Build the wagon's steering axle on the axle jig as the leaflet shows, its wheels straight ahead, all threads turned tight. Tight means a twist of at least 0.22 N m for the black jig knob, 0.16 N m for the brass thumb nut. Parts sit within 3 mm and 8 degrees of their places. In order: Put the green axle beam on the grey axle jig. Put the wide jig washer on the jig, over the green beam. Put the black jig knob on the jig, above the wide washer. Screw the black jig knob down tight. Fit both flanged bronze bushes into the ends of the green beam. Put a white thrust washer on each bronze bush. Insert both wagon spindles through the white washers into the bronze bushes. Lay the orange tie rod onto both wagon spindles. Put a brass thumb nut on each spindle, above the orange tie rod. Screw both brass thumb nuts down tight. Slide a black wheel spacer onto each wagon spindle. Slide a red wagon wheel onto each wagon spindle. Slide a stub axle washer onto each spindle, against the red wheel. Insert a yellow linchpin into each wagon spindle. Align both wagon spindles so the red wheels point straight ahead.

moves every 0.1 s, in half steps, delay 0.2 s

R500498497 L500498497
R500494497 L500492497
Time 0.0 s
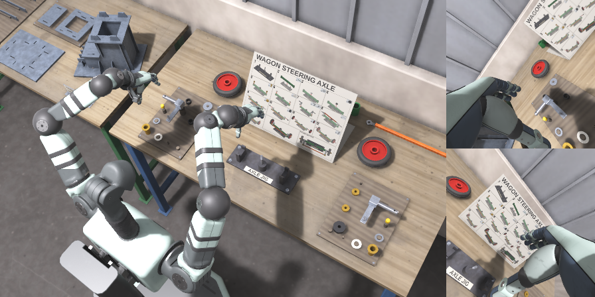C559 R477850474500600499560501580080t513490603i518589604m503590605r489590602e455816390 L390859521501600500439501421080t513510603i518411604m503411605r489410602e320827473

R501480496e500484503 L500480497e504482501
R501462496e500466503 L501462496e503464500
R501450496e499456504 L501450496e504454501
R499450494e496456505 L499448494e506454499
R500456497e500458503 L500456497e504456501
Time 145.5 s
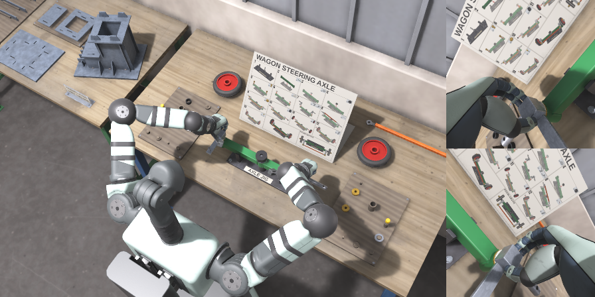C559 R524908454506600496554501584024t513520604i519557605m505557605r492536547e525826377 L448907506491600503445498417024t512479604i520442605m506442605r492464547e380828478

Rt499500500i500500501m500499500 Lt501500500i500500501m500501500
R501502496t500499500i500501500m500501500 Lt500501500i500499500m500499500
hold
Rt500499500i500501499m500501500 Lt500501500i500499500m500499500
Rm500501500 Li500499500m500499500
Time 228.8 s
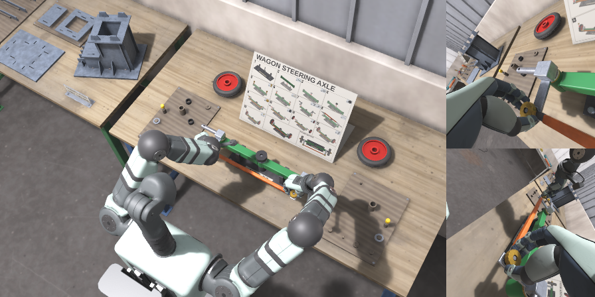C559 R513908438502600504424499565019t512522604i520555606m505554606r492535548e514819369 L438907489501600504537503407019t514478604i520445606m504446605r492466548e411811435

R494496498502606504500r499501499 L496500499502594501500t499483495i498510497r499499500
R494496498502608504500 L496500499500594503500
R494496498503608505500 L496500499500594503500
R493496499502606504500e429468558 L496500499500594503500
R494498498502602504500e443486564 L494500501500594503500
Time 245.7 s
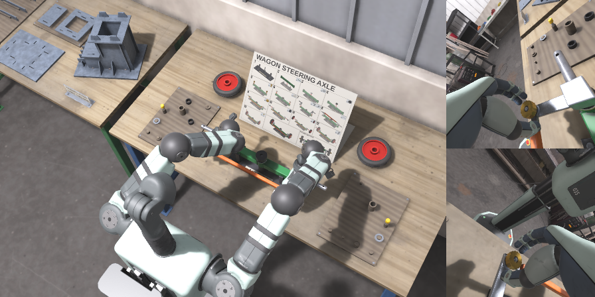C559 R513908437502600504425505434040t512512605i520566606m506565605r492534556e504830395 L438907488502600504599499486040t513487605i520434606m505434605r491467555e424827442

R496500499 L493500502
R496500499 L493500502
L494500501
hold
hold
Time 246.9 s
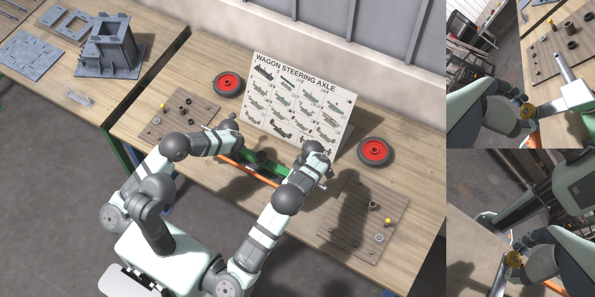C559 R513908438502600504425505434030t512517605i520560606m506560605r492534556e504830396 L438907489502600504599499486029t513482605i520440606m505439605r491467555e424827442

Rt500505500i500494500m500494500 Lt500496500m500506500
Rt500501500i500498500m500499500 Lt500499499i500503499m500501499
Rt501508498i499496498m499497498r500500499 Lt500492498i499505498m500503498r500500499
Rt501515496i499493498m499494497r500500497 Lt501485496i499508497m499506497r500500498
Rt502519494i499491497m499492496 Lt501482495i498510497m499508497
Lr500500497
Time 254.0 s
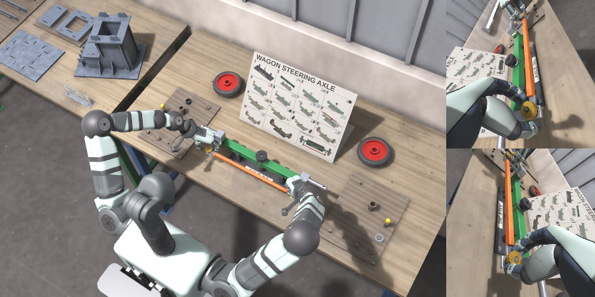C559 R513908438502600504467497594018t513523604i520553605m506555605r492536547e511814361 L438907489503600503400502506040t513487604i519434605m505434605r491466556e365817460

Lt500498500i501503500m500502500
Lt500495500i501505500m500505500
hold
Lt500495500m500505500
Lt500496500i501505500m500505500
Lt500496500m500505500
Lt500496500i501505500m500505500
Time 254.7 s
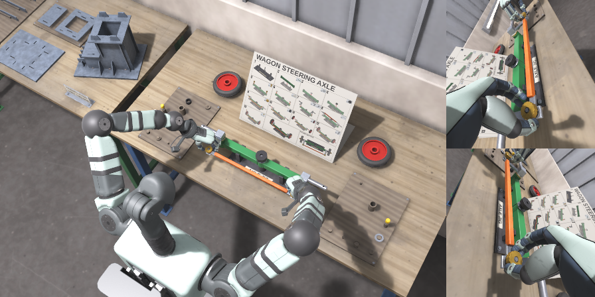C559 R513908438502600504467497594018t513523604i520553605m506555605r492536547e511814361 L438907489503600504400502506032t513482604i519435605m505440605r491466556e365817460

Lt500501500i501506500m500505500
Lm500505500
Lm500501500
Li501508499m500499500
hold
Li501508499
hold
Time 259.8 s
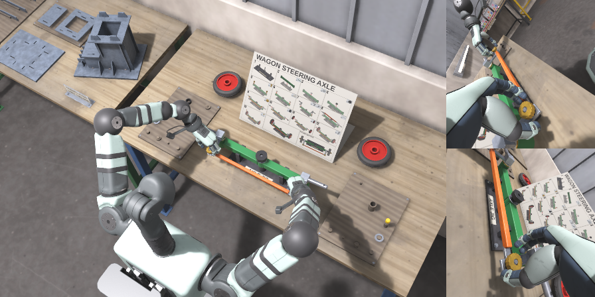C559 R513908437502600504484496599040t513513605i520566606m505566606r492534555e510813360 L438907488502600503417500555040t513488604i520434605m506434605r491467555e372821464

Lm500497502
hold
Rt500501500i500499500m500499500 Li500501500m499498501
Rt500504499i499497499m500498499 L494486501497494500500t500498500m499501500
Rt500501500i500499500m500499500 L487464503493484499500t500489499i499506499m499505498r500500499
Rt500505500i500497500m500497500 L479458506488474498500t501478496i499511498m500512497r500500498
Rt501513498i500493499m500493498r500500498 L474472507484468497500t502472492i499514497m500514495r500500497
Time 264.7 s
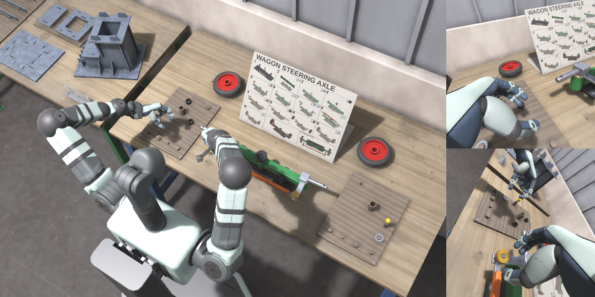C559 R440899487500600500455500589036t513515604i520564605m505563605r492534556e471807408 L397904521553577464445500417035t513485604i520437606m505436605r491467555e325824470

B535548501
B530542500
B525533500
B518523500
B510513501
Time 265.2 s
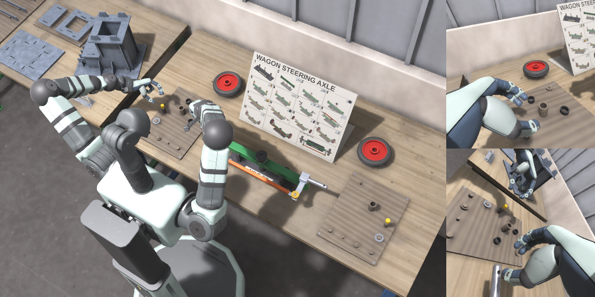C559 R429899516501600500455500589036t513515604i520564605m505563605r492534556e460807437 L386904551553577464445500417035t513485604i520437606m505436605r491467555e314823499

hold
hold
hold
hold
hold
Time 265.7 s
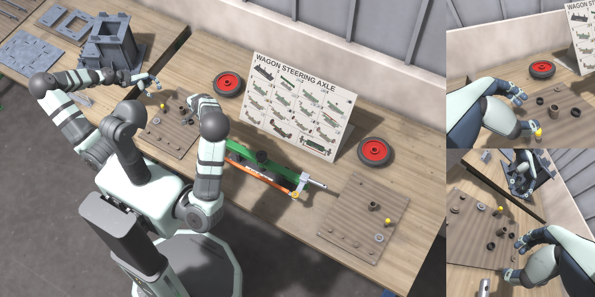C559 R427898521500600500455500589036t513515604i520564605m505563605r492534556e457807445 L385903555553577465445500417035t513485604i520437606m505436605r491467555e311823507

hold
hold
hold
R497510500502514504500
R492524509501530508500
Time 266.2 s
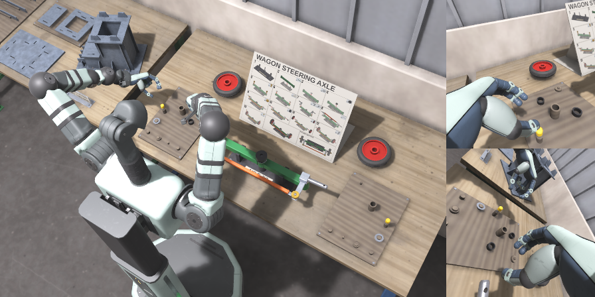C559 R427898522501600500455500589036t513515604i520564605m505563605r492534556e457807445 L384903556553577464445500417035t513485604i520437606m505436605r491467555e311824507

R487532513500538510500
R489530514500538510500
R490530512501536511500
R488528511501536511500
R490528510501536511500
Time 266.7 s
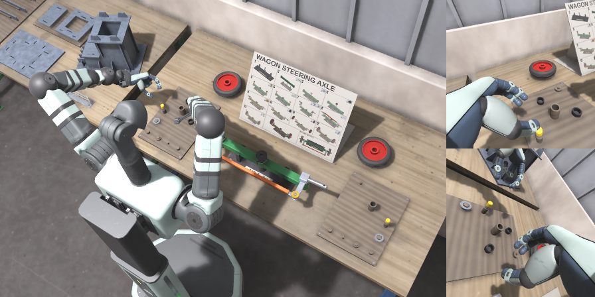C559 R425905525494600501481498598036t513515604i520564605m505563605r492534556e453810450 L384903556553577464445500417035t513485604i520437606m505436605r491467555e311824507

R491528511501538508500e484524529
R490530512501538508500e501532534
R490530512502538510500e513540539
R490530512501536511500e514546540
R491530511500536510500e504546537
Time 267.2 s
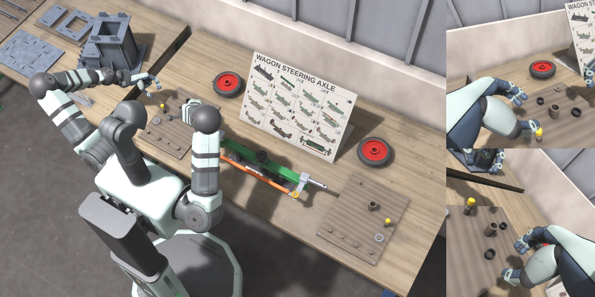C559 R421913529486599506515497599036t513515604i520564605m505563605r492534556e450815457 L384903555553577464445500417035t513485604i520437606m505436605r491467555e311823507

R491532511501536508500e497550536
R490532510501536508500e497556539
R490536510501534508500e498558537 L500498497
R494536508501528508500e496556533
R497524503502516504500e496538520
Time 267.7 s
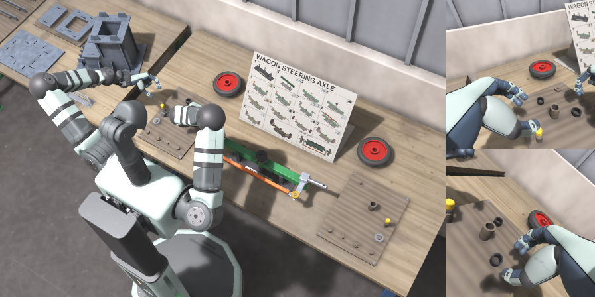C559 R418921532480597512547499589036t513515604i520564605m505563605r492534556e451828466 L384903555553577464445500417035t513485604i520437606m505436605r491467555e311824507

hold
R501498496
R501498496500500500500
R498502499
R496516505e501524511
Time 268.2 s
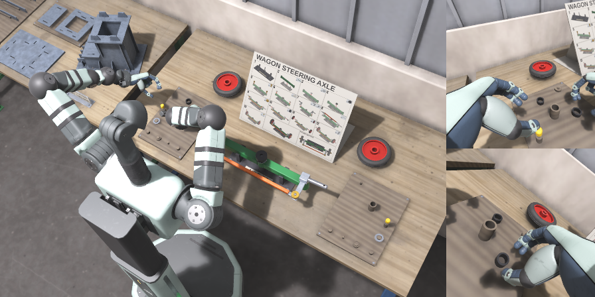C559 R417925533479597515555499583036t513515604i520564605m505563605r492534556e451835471 L384903555553577464445500417035t513485604i520437606m505436605r491467555e311823507

R494532511e505546519
R492536509e505548519
R495528503500500500500e501538514
R496516499
hold
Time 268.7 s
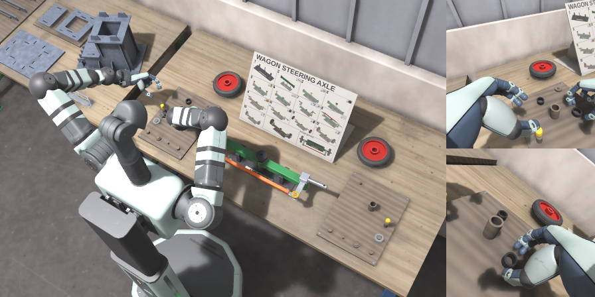C559 R416932536478597514555500583036t513515604i520564605m505563605r492534556e452842473 L384903556553577464445500417035t513485604i520437606m505436605r491467555e311823507

R500498497500500500500
hold
Rt500502500i500499500m500498500
Rt500505500i500495500m500495500
hold
Rt500504500i500495500m500495500
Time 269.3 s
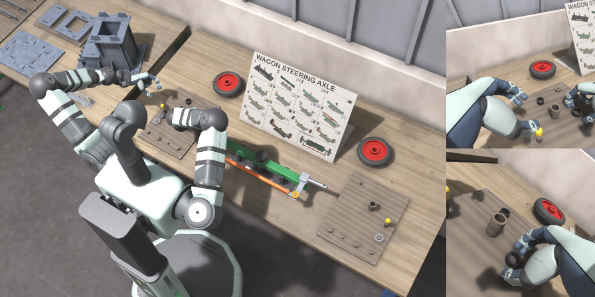C559 R415933536478597514555500583035t513515604i520564605m505563605r492534556e452844474 L384903556553577464445500417035t513485604i520437606m505436605r491467555e311823507

Rt500504500i500495500m500495500
Ri500496500m500495500
Rt500504500i500495500m500495500
Rt500504500i500495500m500495500
Rt500499500i500495500m500499500
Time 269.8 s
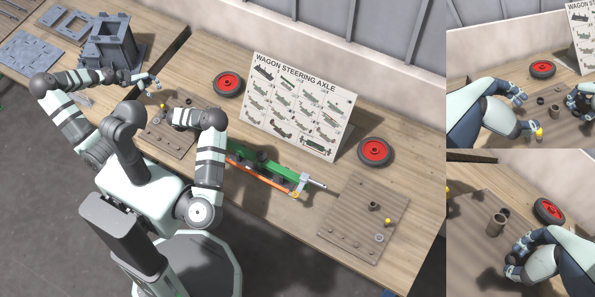C559 R415933536478597514555500583022t513521604i520556605m505555605r492534556e452844474 L384903556553577464445500417035t513485604i520437606m505436605r491467555e311823507

Rt500503499i500499499m500499499
Rt501508498i499498499m500497498r500500498
Rt501512497i499498499m500496498
Rt501508498m500497499r500500497
Rt500508498i499496499m500496499
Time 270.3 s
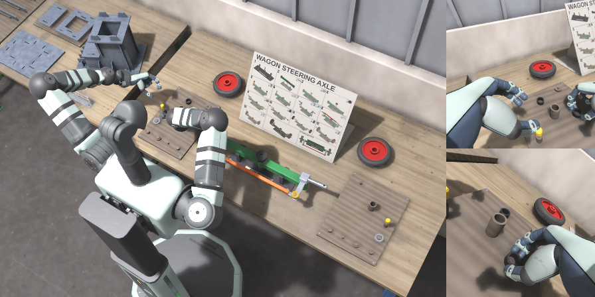C559 R415933536478597514555500583019t513522604i520554605m505553605r492534555e452844474 L384903556553577464445500417035t513485604i520437606m505436605r491467555e311823507

Rr500500498
Rr500500498
Rm500495498r500500498
R503494497t501508498r500500498
R503474497i500495499r500500498
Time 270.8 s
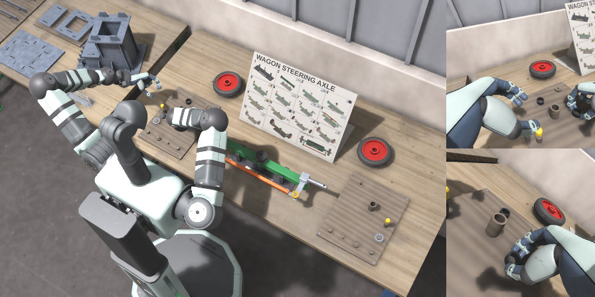C559 R415933536478597514555500583018t513523604i520554605m505553605r492534552e452844474 L384903556553577464445500417035t513485604i520437606m505436605r491467555e311823507

R501446498r500500498
R501416496t501509498r500500498
R506400492500502503500r500501498
R524402481500506513500
R546416468500512523500
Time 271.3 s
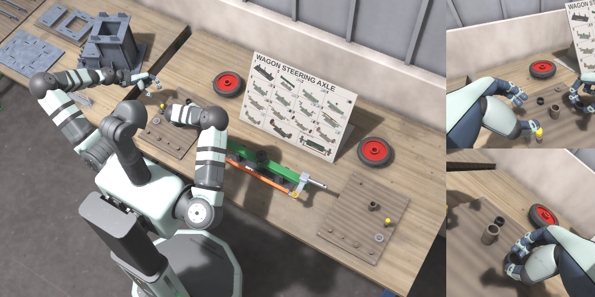C559 R416923536478597514555500583017t513523604i520554605m505553605r492534549e453837471 L384903556553577464445500417035t513485604i520437606m505436605r491467555e311823507

R564442456500516528500t501510497i499495498m500494498r500501499e598478449
R572468450500518531500
R574484447499518533500
R571486447498518534500
R571488447498520534500
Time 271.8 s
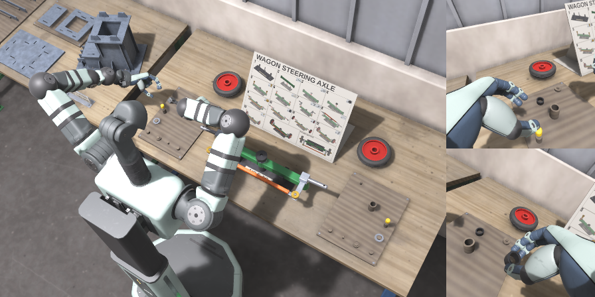C559 R427905528462591518563512577017t513523604i520553605m505553605r492536547e473828459 L384903555553577464445500417035t513485604i520437606m505436605r491467555e311824507

R573490446499520533500
R573490446499520533500
R573490446499518533500e578542404
R571490447499518533500
R571490447498518534500
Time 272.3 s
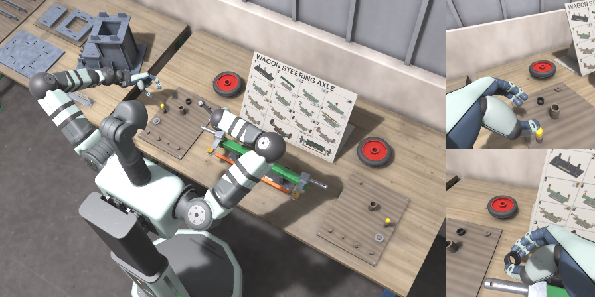C559 R445901515440576525569533565017t513523604i520553605m506553605r492536547e497833438 L384903556553577464445500417035t513485604i520437606m505436605r491467555e311824507

R573490446498520534500
R573490446501520534500 L501500498502502501500
R570490446501520534500 L516508503507514503500e534498525
R568490447499518533500 L535518508512528507500e557500544
R571492447499518533500 L545526511514536509500
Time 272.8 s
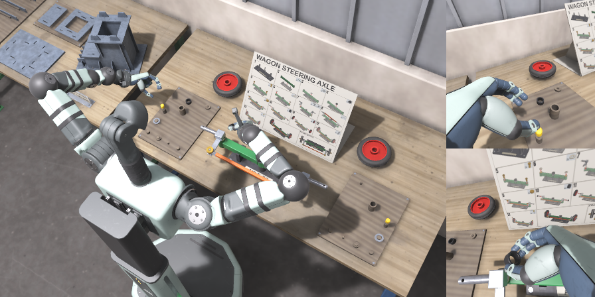C559 R464898502425555537566554552017t513523604i520553605m506553605r492536547e511845410 L384903556553577464444500417035t513485604i520437606m505436605r491467555e311824507

R573492448499520533500 L545526511515536510500
R568490447499520533500 L542524508516536508500
R564488446499518533500 L542524508516536508500
R567490446499518533500 L542524508515534510500
R567492446499518533500 L542524508515534510500
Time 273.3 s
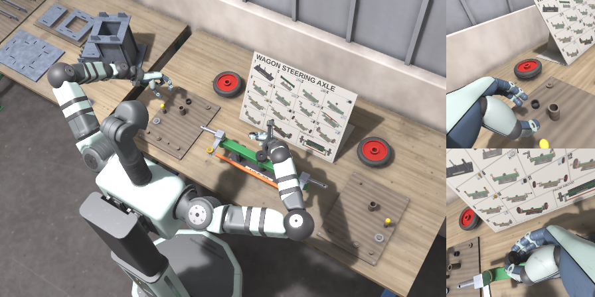C559 R482895489420532550554573541017t513523604i520553605m506553605r492536547e511857385 L394910559536585462423504437035t513485604i520437606m505436605r491467555e326825518

R566492448499520533500 L542526508516536508500
R566490448499520533500 L541526510516536508500
R564490449499518533500 L541526510516536508500
R562490450499518533500 L539528509514534509500
R555490455500516528500 L536532506512530507500
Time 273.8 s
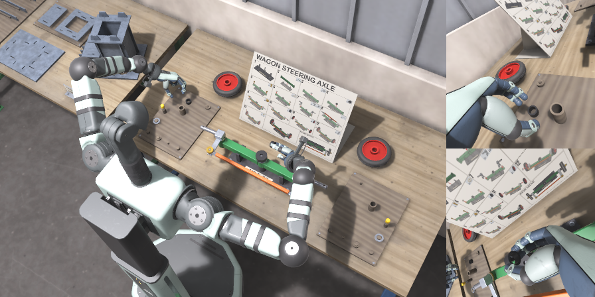C559 R500892476424508564536587532017t513523604i520553605m506553605r492536547e506866370 L405917562516593466406504465035t513485604i520437606m505436605r491467555e342830526

R546492463501514524500 L529532506511524506500
R525494479500508513500 L516522503507514503500
R506496492 L504508501504506501500
R496498499500500500500
R496498499
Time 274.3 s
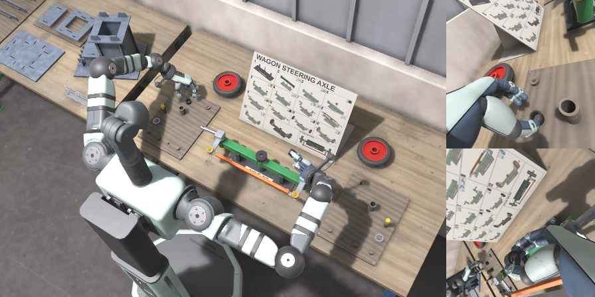C559 R514889467433491574519594529017t513523604i520553605m506553605r492536547e503870365 L413924564503597474401500488035t513485604i520437606m505436605r491467555e355836530

Rt502511498 L496498499
hold
L494498501
R496498502
L494498501
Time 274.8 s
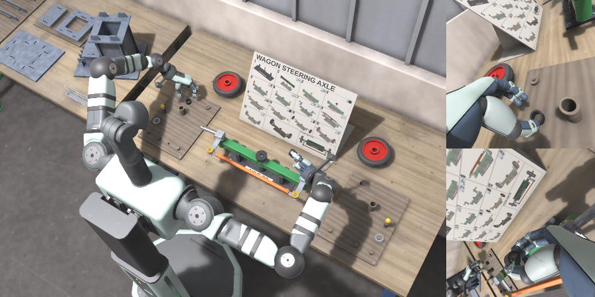C559 R514889467433491574519594528017t513523604i520553605m506553605r492536547e503870365 L413924564503597475401500489035t513485604i520437606m505436605r491467555e355836530

hold
hold
hold
L498518499
L500536497498500499500
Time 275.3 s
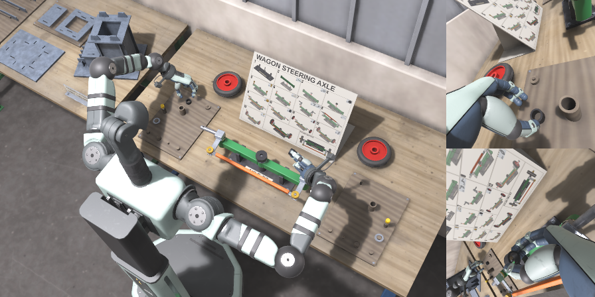C559 R514889467433491574519594528017t514523604i520553605m506553605r492536547e503870365 L412924565503597475401500489035t513485604i520437606m505436605r491466555e355836530

L498540496
L497530495
L498516493
L498504496
hold
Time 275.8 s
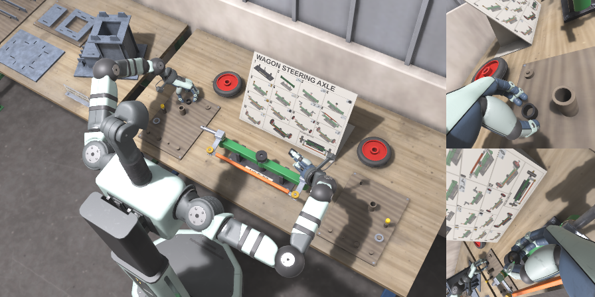C559 R514889467433491574519594528017t514523604i520553605m506553605r492536547e503870365 L412932564503596474401500489035t513485604i520437606m505436605r491467555e356841532

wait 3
L498500499
hold
hold
L498500499t500496500i500504500m500503500
Lt500495500i500506500m500505500
Rt500511497
Lt500496500i500506500m500505500
Lt500496500i500506500m500505500
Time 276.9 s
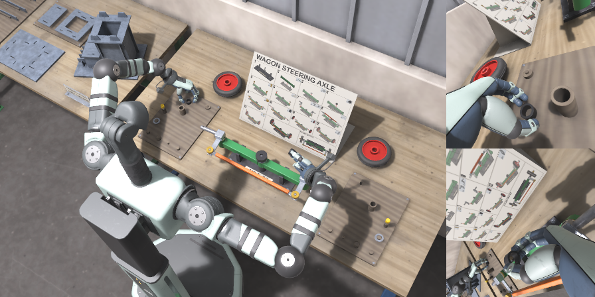C559 R514889467433491574519594528017t514523604i520553605m506553605r492536547e503870365 L413932564503597474401500489030t513482604i520440606m505438605r491467555e356841532

Li500506500
Lt500496500i500506500m500504500
Lt500501500i500501499m500504500
Lm500505500
Lt500498500i499503499m501500500
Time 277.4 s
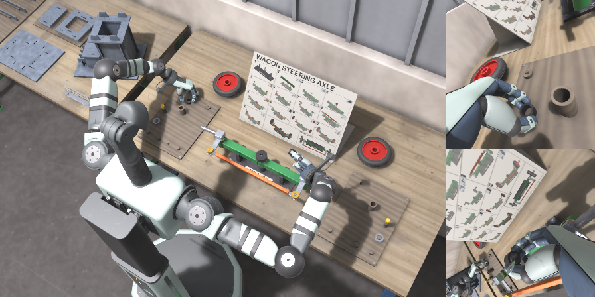C559 R514889467433491574519594528017t513523604i520553605m506553605r492536547e503870365 L412932564503597474401500489019t513478605i520447606m505445605r491467555e356841532

Lt500492498i499506499m500500499
Lt501487497i499507499m500501499r500500498
Lt501486496i499507498m500504498
Lt502488497i499508498r500500497
Lm500505498
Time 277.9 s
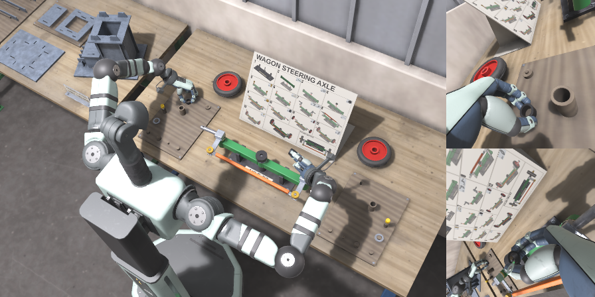C559 R514889467433491574519594528017t513523604i520553605m506553605r492536547e503870365 L412932564503597474401500489018t512478604i520448606m505446605r491466555e356841532

Lr500500498
Lr500500498
hold
Lr500500498
L496486499497498500500
L493464499494494501500t503489497r500499498
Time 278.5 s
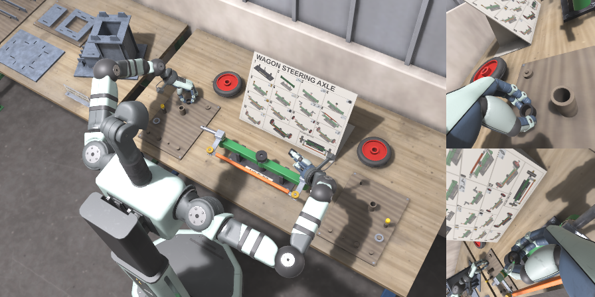C559 R514889467433491574519594528017t513523604i520553605m506553605r492536547e503870365 L412932564503597474401500489017t512477604i521449606m506446605r491466551e356841532

L490452500486486501500
R497498497 L484458497477480502500
L481472498472476503500i498508497r500499498
L479484501470474502500
L479488501470472502500
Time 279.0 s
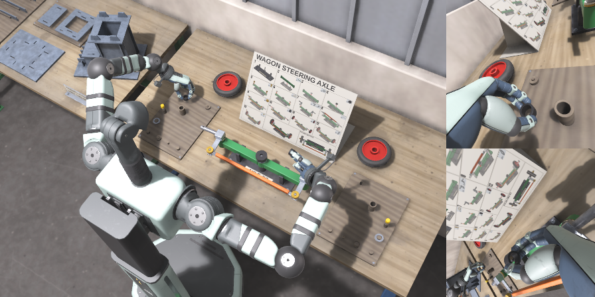C559 R514889467433491574519594529017t513523604i520553605m506553605r492536547e503870365 L410924563506593463402497478017t513477604i521448606m506447605r491465549e352838531

L478490498469472503500
L480488496469474503500
L480488496470474502500
L478490498470474502500m500503499r500499500
L478490498470474502500
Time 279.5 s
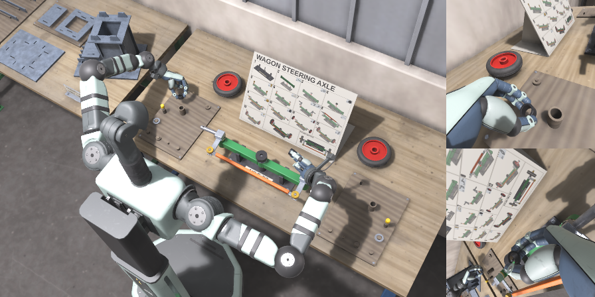C559 R514889467433491574519594528017t513523604i520553605m506553605r492536547e503870365 L406920562516579441411486457017t513477604i521449606m505447604r491465547e344840532

L477490497470474502500
L478490495469472503500
L478490495469472503500
L480490496470474502500
L478492495470474502500
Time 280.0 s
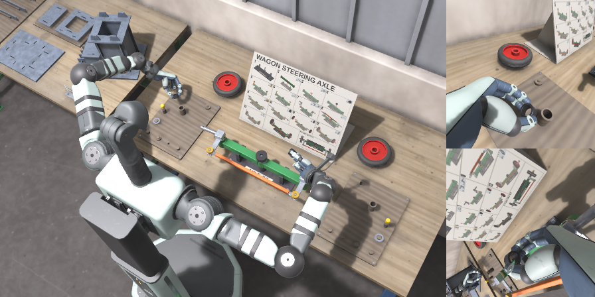C559 R514889467433491574519594528017t513523604i520553605m506553605r492536547e503870365 L401918561531561427423471443017t513477604i521449606m506447605r491464547e335843531

L478492495470474502500
L478490495470474502500
L478490495470474502500
L478490492469472503500
L478490492469474503500
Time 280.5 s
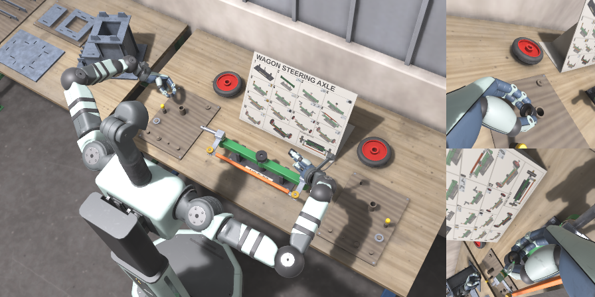C559 R514889467433491574519594528017t513523604i520553605m506553605r492536547e503870365 L396915560548540422438453437017t513477604i521449606m506447605r491464547e326846529

L479490494470474502500
L478490495472474503500
L477490494471472504500
L478490492470474502500
L479490491470474502500
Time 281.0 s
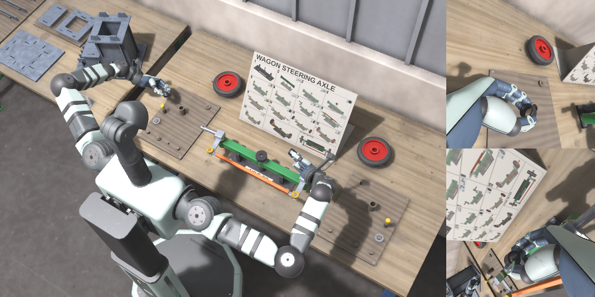C559 R514889467433491574519594528017t513523604i520553605m506553605r492536547e503870365 L392912559566520428455434440017t513477604i521449606m506447605r491464547e316848525

L478490492470474502500
L478488492470472502500
L478490492470472502500
L478488492469474503500
L475488493469474503500
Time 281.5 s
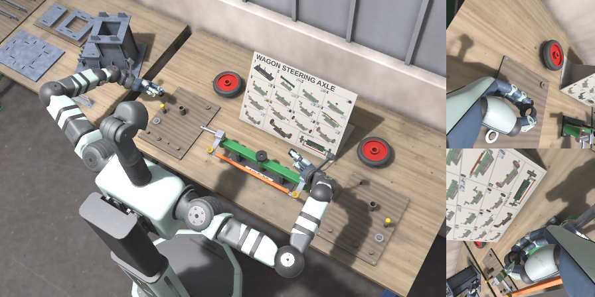C559 R514889467433491574519594528017t513523604i520553605m506553605r492536547e503870365 L387909558582503443469419451017t513477604i521449606m506447605r491464547e306850519

L476488491472472503500i498509497
L480490489472472503500e486478479
L484490492476480501500e508448491
L489492494
L497496497497498500500
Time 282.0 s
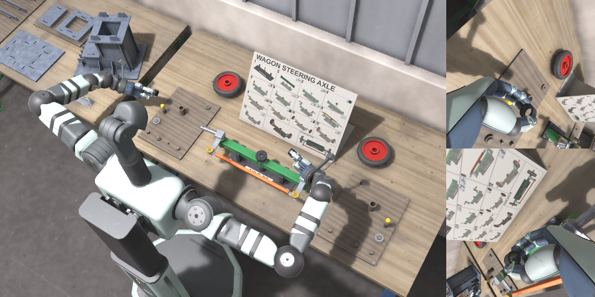C559 R513889467433491574519594529017t513523604i520553605m506553605r492536547e503870365 L383906556593492464480407469017t513477604i521449606m506447605r491464547e297852511

hold
hold
B499497500
B498487500
B497473499
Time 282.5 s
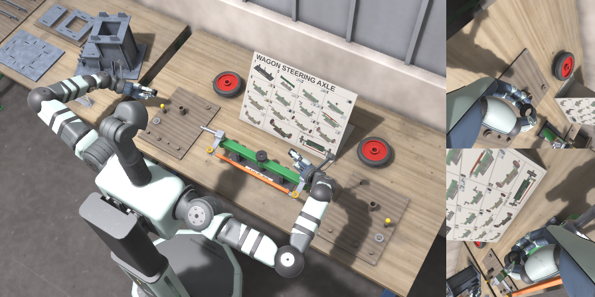C559 R513889467433491574519594528017t513523604i520553605m506553605r492536547e503870365 L382906556594491467481406472017t513477604i521449606m506447605r491464547e299847511

B496459499
B494449499
B493442499
B492439498
L496500499 B493441498
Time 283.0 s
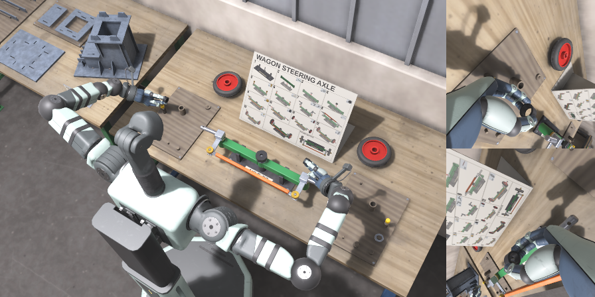C559 R528889455433491574519594528017t513523604i520553605m506553605r492536547e515870355 L397906544594491466481406472017t513477604i521449606m506447605r491464547e311847501

B493447499
B495455499
B496466499
B498480499
Lt503489498m499502500
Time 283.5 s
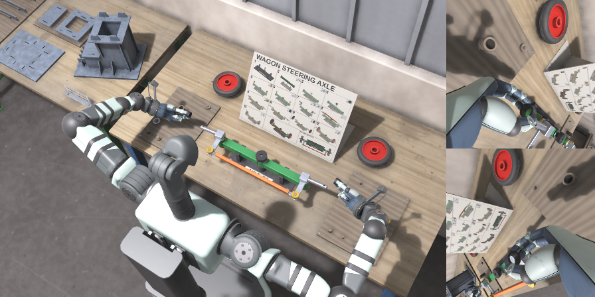C559 R550889435433491574519594529017t513523604i520553605m506553605r492536547e537870335 L419906526594492466481406471017t513477604i521449606m506447605r491464547e334847482

hold
hold
hold
hold
hold
